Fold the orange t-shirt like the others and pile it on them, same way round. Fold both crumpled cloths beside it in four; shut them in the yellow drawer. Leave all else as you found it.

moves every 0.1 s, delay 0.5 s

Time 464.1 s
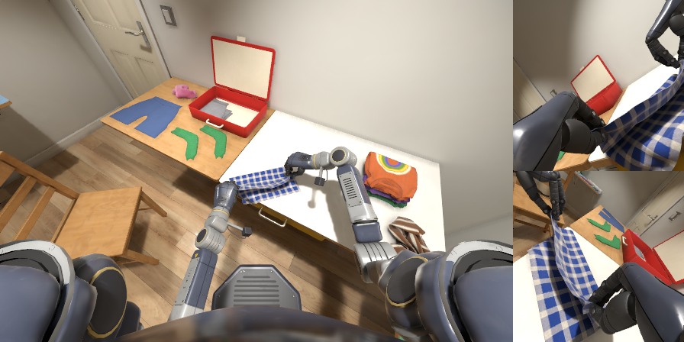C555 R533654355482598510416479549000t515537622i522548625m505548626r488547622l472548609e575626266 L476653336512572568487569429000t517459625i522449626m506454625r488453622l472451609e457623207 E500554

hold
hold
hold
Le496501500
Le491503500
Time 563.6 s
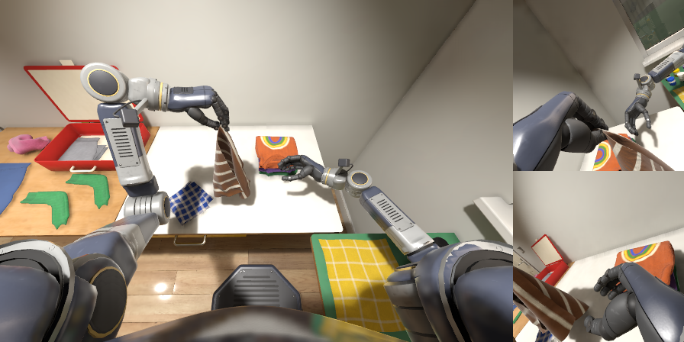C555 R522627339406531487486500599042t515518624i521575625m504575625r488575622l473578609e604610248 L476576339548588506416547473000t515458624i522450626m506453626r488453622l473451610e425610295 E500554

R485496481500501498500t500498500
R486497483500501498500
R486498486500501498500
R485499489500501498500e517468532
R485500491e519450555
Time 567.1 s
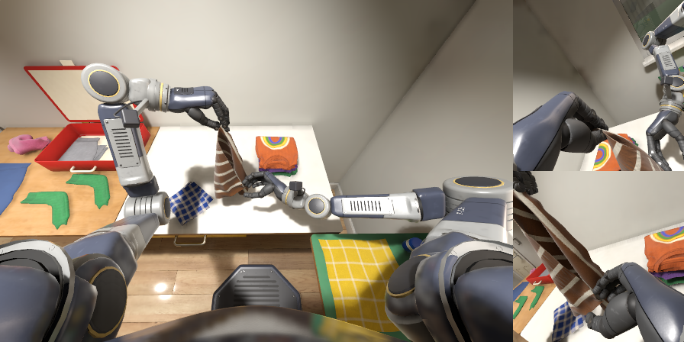C555 R489628322408538492492500600031t515524624i521570625m504569625r488570622l473573609e608580286 L476576339548588506416547473000t515458624i522450626m506453626r488453622l473451610e425610294 E500554

hold
hold
hold
hold
hold
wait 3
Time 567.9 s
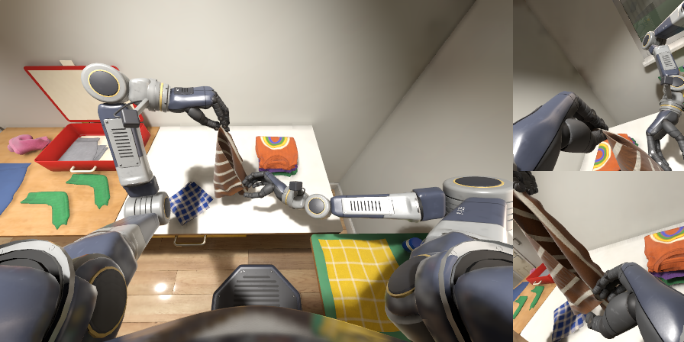C555 R489628322408538492492500600031t515524624i521570625m504569625r488570622l473573609e608580286 L476576339548588506416547473000t515458624i522450626m506453626r488453622l473451610e425610294 E500554

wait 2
L499500500 B499501499
L499500500500499500500 B498502497
L498499500 B498502496
L498499500500499500500 B497503495
L498499502500499500500 B496503493
L497499503500498500500 B495504491
L497499503501498500500 B495505490
L497499503501498500500 B494506490
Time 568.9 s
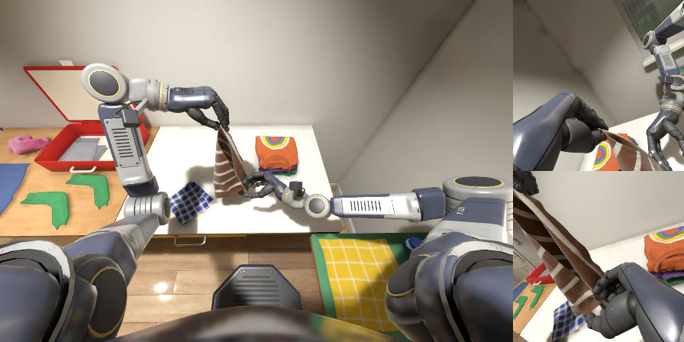C555 R489628322408538492492500600031t515524624i521570625m504569625r488570622l473573609e607580286 L475577339548588506416547472000t515458624i522450626m506453626r488453622l473451610e425610294 E500554

L496500503500498500500 B493506489
L495500504500497500500 B492507487
L495499504500497500500 B492508485
L495499505500497500500 B491508485
L495499506500497500500 B491508484
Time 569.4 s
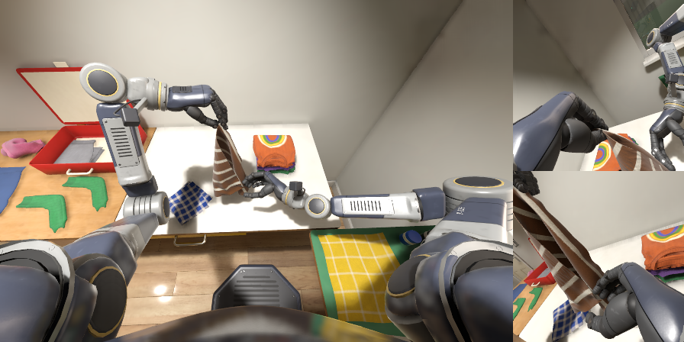C555 R489628322408538492492500600031t515524624i521570625m504569625r488570622l473573609e607580286 L474576341547588508417547470000t515458624i522450626m506453626r488453622l473451610e424610294 E500554

L494499505500497500500 B490509483
L494499505501496500500 B490510482
L493499506501496500500 B490510482
L493500506500496500500 B489510481
L493500507500496500500 B488510480
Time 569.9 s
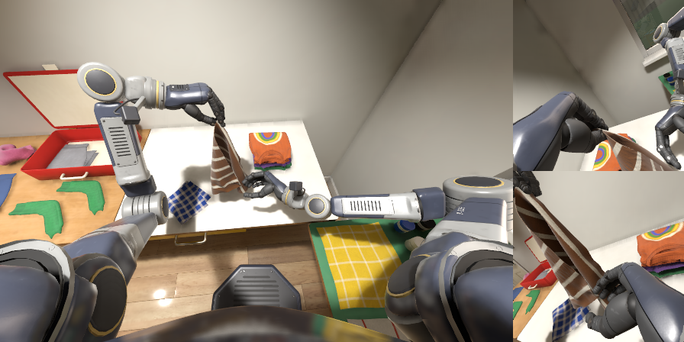C555 R489628322408538492492500600031t515524624i521570625m504569625r488570622l473573609e608580286 L472576344547588510419547466000t515458624i522450626m506453626r488453622l473451610e424610294 E500554

L494499506500496500500 B488511479
L493499505500496500500 B488511479
L492500506500496500500 B488511479
L491500507500496500500e494498499 B488511479
L492499507500496501500 B488512478
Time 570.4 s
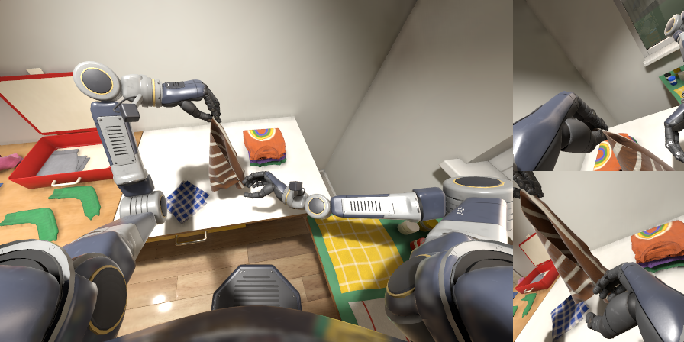C555 R489628322408538492492500600031t515524624i521570625m504569625r488570622l473573609e608580286 L469576348546588513421547460000t515458624i522450626m506453626r488453622l473451610e423609294 E500554

L492499506501496500500 B488512478
L492499505501495500500 B488512478
L491500505500495500500 B487511478
L492499506500496500500 B487511479
L492499505500496500500 B488511479
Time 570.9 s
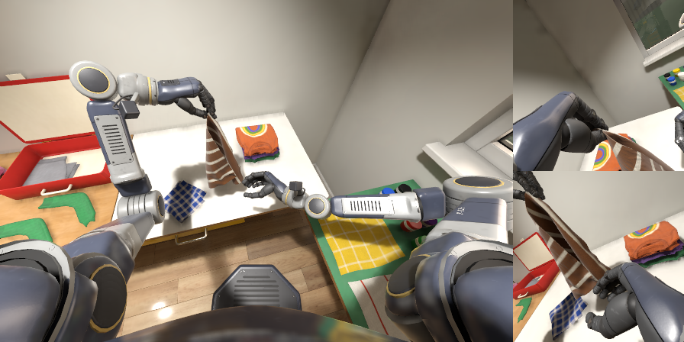C555 R489628322408538492492500600031t515524624i521570625m504569625r488570622l473573609e608580286 L465577352545588517425547454000t515458624i522450626m506453626r488453622l473451610e421609294 E500554

L492499505500496500500 B488511479
L491500506500496500500 B488511479
L492499505500496500500 B489511480
L492499504500496500500 B489511481
L492499504500496500500 B489510482
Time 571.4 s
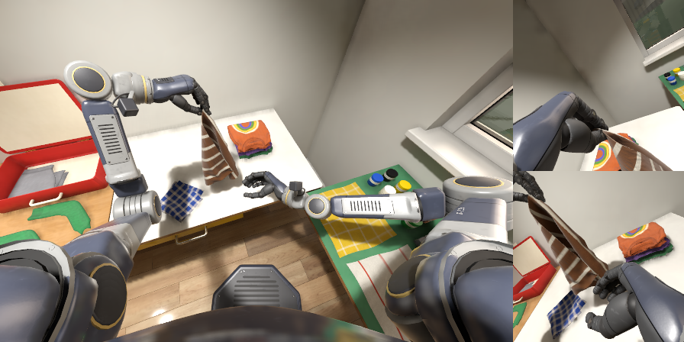C555 R489628322408538492492500600031t515524624i521570625m504569625r488570622l473573609e608580286 L460577356543588521429547448000t515458624i522450626m506453626r488453622l473451610e420609294 E500554

L492499503501497500500 B490509482
L493499503501497500500 B491509483
L494500504500497500500 B491509484
L494500503500497500500 B491508485
L494499502500497500500 B492507486
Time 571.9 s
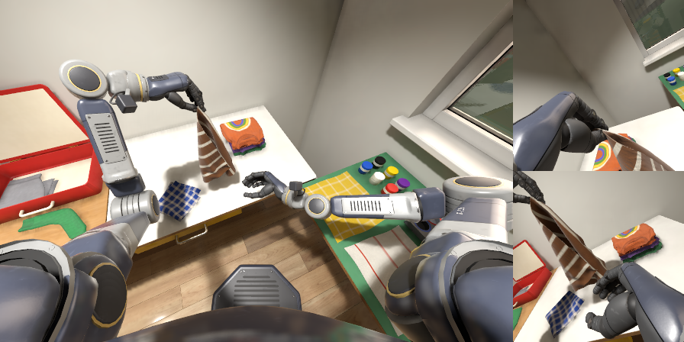C555 R489628322408538492492500600031t515524624i521570625m504569625r488570622l473573609e608580286 L455577360541588524433547442000t515458624i522450626m506453626r488453622l473451610e418608294 E500554

L495499501500497500500 B493507487
L496499502500498501500 B493506488
L495500502500498501500 B494505489
L496499501 B495505491
L497499500500499500500 B495505492
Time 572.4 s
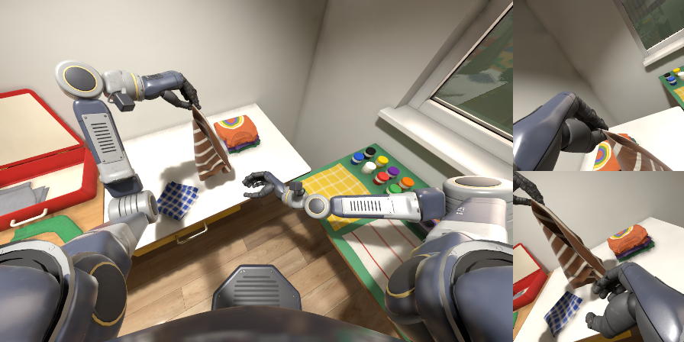C555 R489628322408538492492500600031t515524624i521570625m504569625r488570622l473573609e608580286 L451577362540588527437547439000t515458624i522450626m506453626r488453622l473451610e418608293 E500554

L497499500500499500500 B496504493
L497499500 B497502495
L499499500501499500500 B498502496
L500500500
B499501498
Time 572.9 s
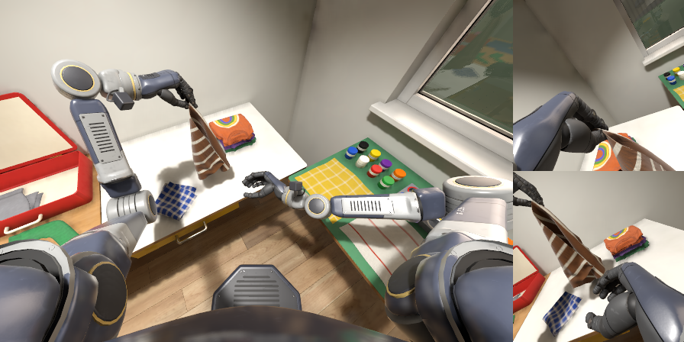C555 R489628322408538492492500600031t515524624i521570625m504569625r488570622l473573609e608580286 L449576364538588528439547436000t515458624i522450626m506453626r488453622l473451610e417608293 E500554

hold
hold
hold
hold
hold
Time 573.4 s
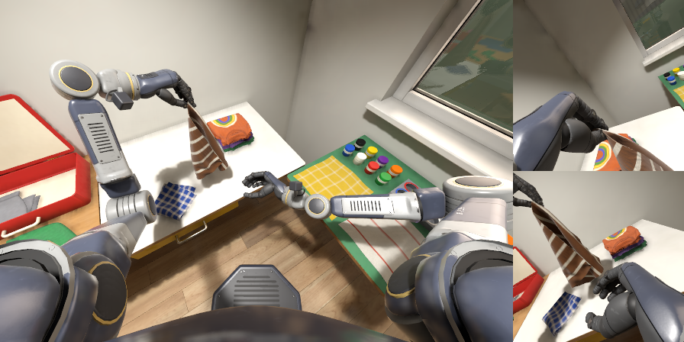C555 R489628322408538492492500600031t515524624i521570625m504569625r488570622l473573609e608580286 L447576364538588529441547435000t515458624i522450626m506453626r488453622l473451610e417608293 E500554

hold
hold
hold
hold
hold
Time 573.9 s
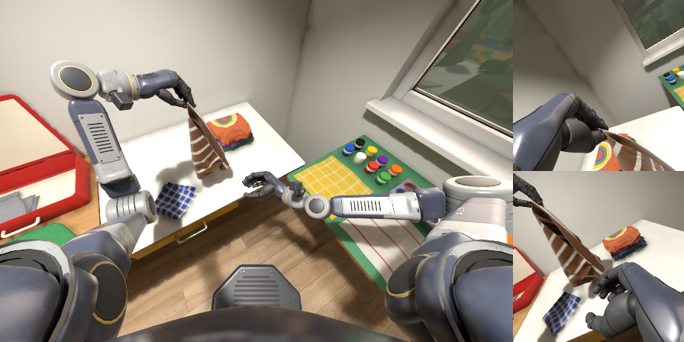C555 R489628322408538492492500600031t515524624i521570625m504569625r488570622l473573609e608580286 L447577364538588529441547435000t515458624i522450626m506453626r488453622l473451610e417608293 E500554

hold
hold
hold
hold
hold
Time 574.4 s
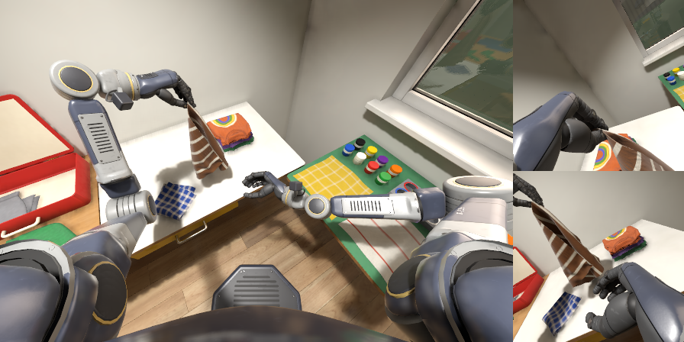C555 R489628322408538492492500600031t515524624i521570625m504569625r488570622l473573609e608580286 L447577364538588529441547435000t515458624i522450626m506453626r488453622l473451610e417608293 E500554

hold
R499498501500499500500
R496496505501498500500
R493493511502496500500e497507500
R490489517502494500500e497511499
R490485522501493500500e495512500
R492481525501493501500e494513500
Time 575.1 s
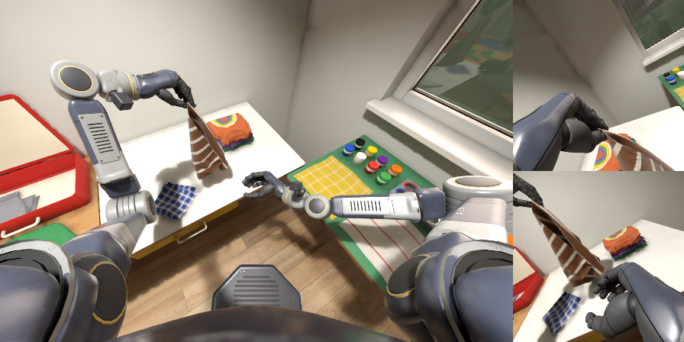C555 R489628322408538492492500600031t515524624i521570625m504569625r488570622l473573609e608580286 L447577364538588529441547435000t515458624i522450626m506453626r488453622l473451610e417608293 E500554

R495477527501492501500e493515500
R499476528501492500500e491516501
R503474528500493500500e491515501
R508475525499494501500e490515501
R512477521498495501500e491515500
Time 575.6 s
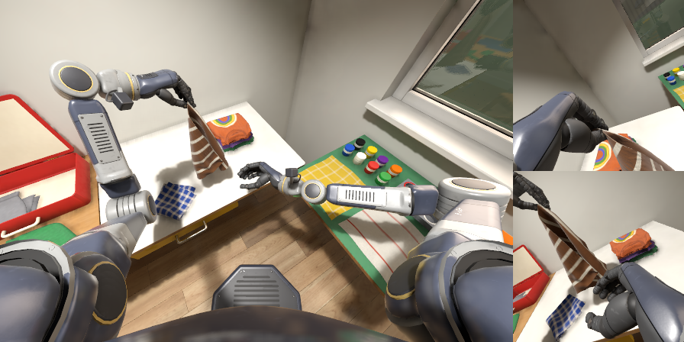C555 R485624330409538485483498598031t515524624i521570625m504569625r488570622l473573609e606584287 L447577364538588529441547435000t515458624i522450626m506453626r488453622l473451610e417608293 E500554

R513480516498495501500e491513500
R513483512498496501500e492510501
R511487508498497502500e494508500
R507492504e495506501
R503496501
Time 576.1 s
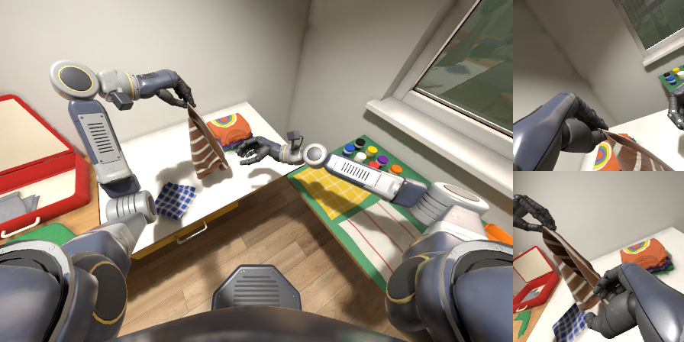C555 R485611345411537472469498595031t515524624i521570625m504569625r488570622l473573609e602591287 L447577364538588529441547435000t515458624i522450626m506453626r488453622l473451610e417608293 E500554

R501499499500499500500
hold
hold
R484495504
R469491508
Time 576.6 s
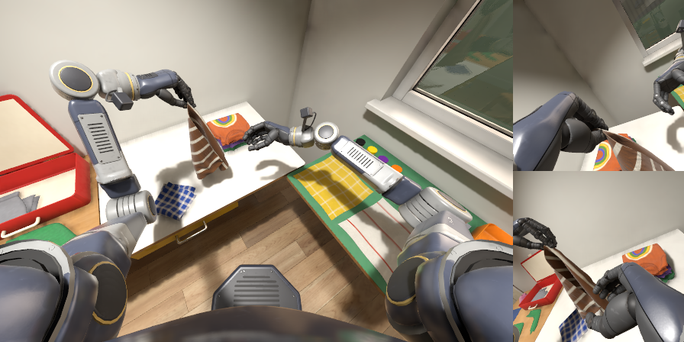C555 R491603351413534465463500593031t515524624i521570625m504569625r488570622l473573609e598596287 L447577364538588529441547435000t515458624i522450626m506453626r488453622l473451610e417608293 E500554

R464490509
R467491509e481487524
R470492506
R474493503
R477495501
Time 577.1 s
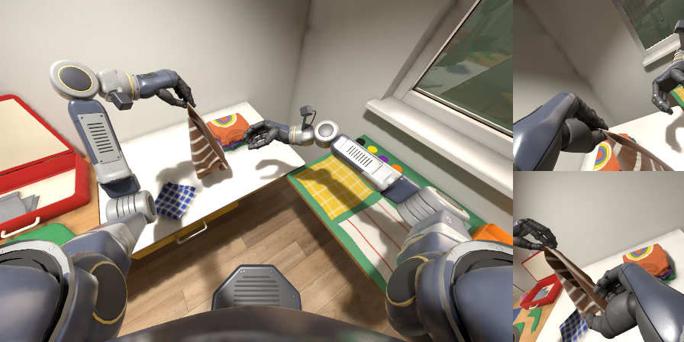C555 R489602352413534464462500593031t515524624i521570625m504569625r488570622l473573609e597596289 L447576364538588529441547435000t515458624i522450626m506453626r488453622l473451610e416608293 E500554

R480497499
R482498496
R485499495
R487500494e494494506
R488499494
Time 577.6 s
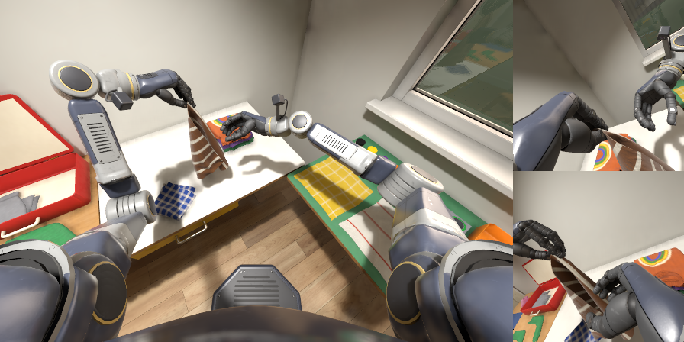C555 R472597356413534464462500592031t515524624i521570625m504569625r488570622l473573609e587590301 L447576364538588529441547435000t515458624i522450626m506453626r488453622l473451610e417608293 E500554

R489499494
R490499494
R490499494
R491500495
R491500495
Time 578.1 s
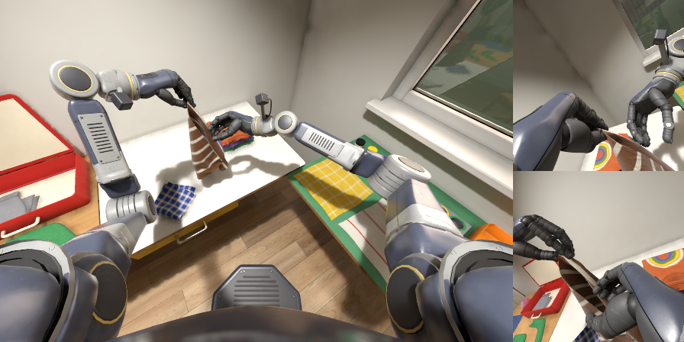C555 R463597355413534464462500593031t515524624i521570625m504569625r488570622l473573609e581587305 L447576364538588529441547435000t515458624i522450626m506453626r488453622l473451610e417608293 E500554

R492500494
R493500494
R493499495
R494500495
R495500494
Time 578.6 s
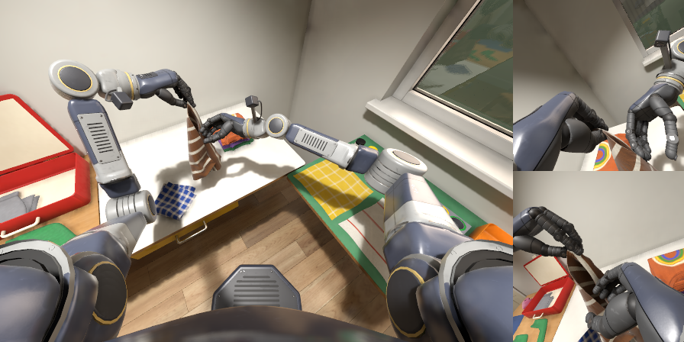C555 R457597353413534464462500593031t515524624i521570625m504569625r488570622l473573609e579585307 L447576364538588529441547435000t515458624i522450626m506453626r488453622l473451610e417608293 E500554

R497500496
hold
hold
hold
hold
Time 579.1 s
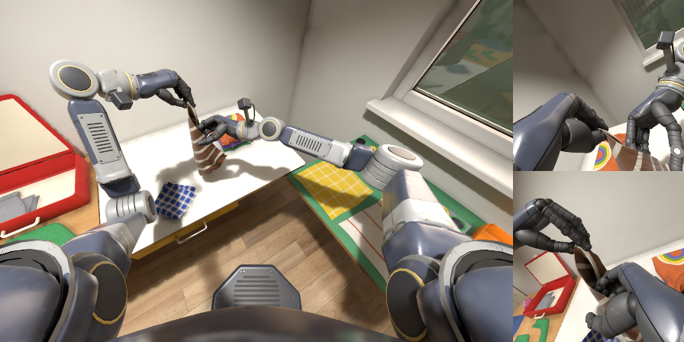C555 R452597350413534464462500593031t515524624i521570625m504569625r488570622l473573609e576583309 L447576364538588529441547435000t515458624i522450626m506453626r488453622l473451610e417608293 E500554

hold
R501499498
hold
hold
R501499499
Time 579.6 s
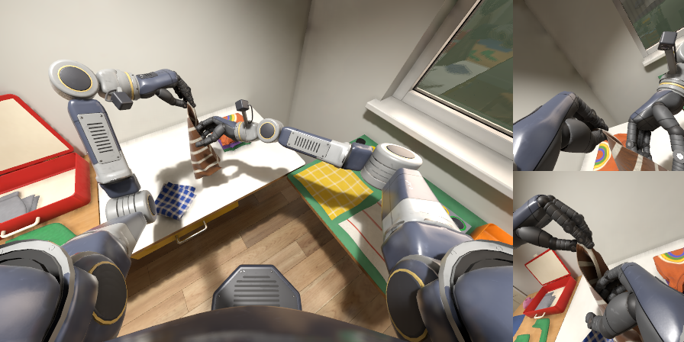C555 R451597350413534464462500593031t515524624i521570625m504569625r488570622l473573609e576582309 L447576364538588529441547435000t515458624i522450626m506453626r488453622l473451610e417608293 E500554

hold
hold
hold
hold
hold
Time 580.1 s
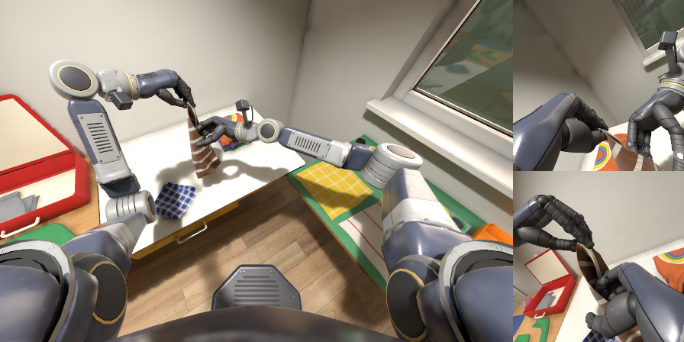C555 R451597349413534464462500593031t515524624i521570625m504569625r488570622l473573609e576582309 L447576364538588529441547435000t515458624i522450626m506453626r488453622l473451610e417608293 E500554

R503507498
R504516498
R505519498
R504518498e500515493
R504517498
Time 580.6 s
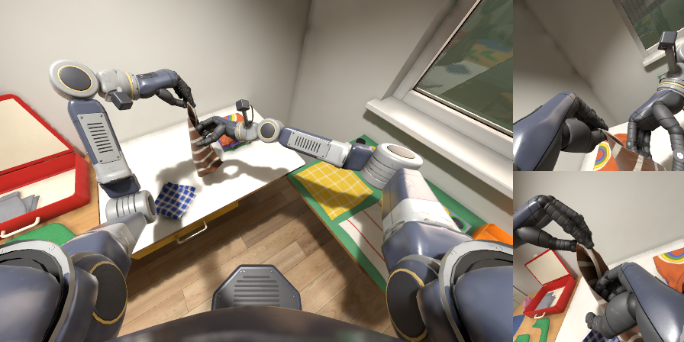C555 R451597350413534464462500593031t515524624i521570625m504569625r488570622l473573609e576582309 L447576364538588529441547435000t515458624i522450626m506453626r488453622l473451610e417608293 E500554

R504517498
R504516499
R504515499
R504514499
R504514499
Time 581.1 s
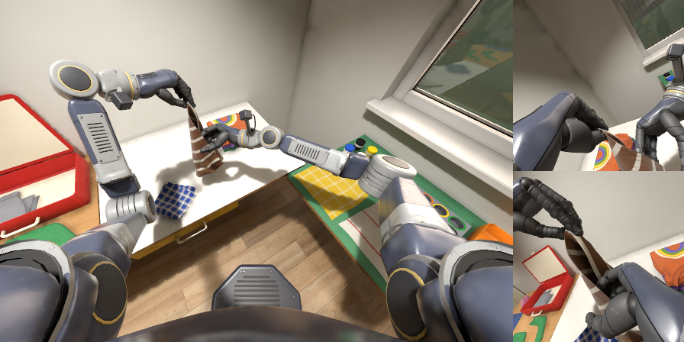C555 R453605349413534465462500593031t515524624i521570625m504569625r488570622l473573609e576589306 L447576364538588529441547435000t515458624i522450626m506453626r488453622l473451610e417608293 E500554

R504514500
R504514500
R504514499
R504513499
R505512499
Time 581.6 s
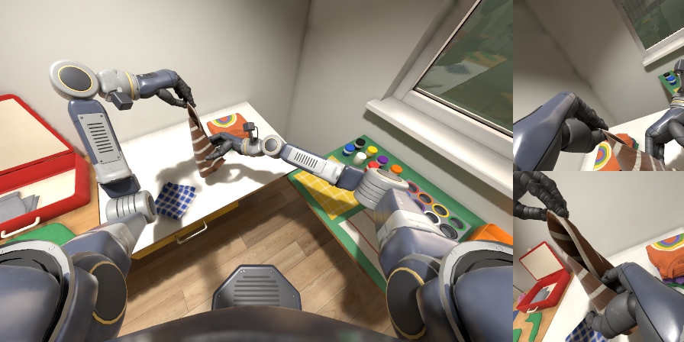C555 R454614349413534464462500593031t515524624i521570625m504569625r488570622l473573609e576598302 L447576364538588529441547435000t515458624i522450626m506453626r488453622l473451610e417608293 E500554

R505512498
R505512499e499507494
R505512499e499506494
R505512498
R505510499
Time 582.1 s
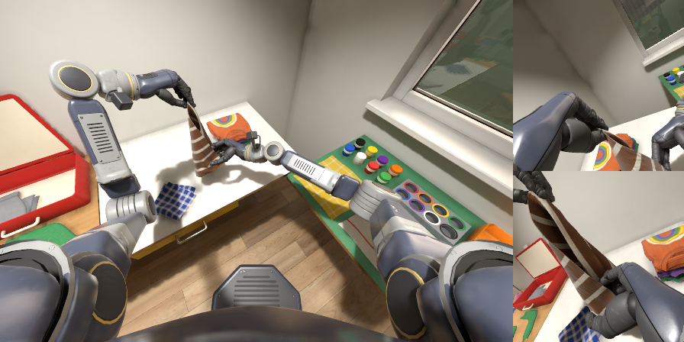C555 R456622350413534465462500593031t515524624i521570625m504569625r488570622l473573609e574605297 L447576364538588529441547435000t515458624i522450626m506453626r488453622l473451610e417608293 E500554

R504506499
hold
hold
hold
hold
